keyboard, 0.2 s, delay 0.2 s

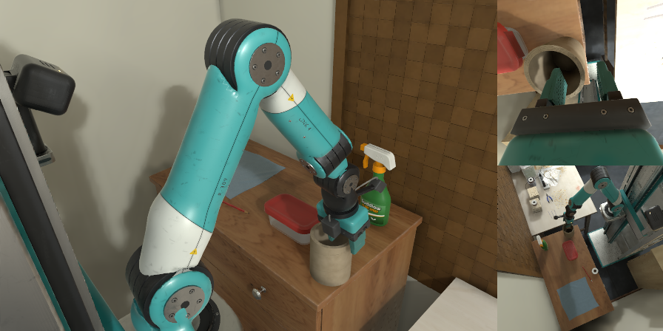R 175 567 648, 19 97 17, 64 1 -77, 50. Camera 698, -3 50 87, 100 7 0

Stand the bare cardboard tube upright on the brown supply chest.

> f8 w1 x2
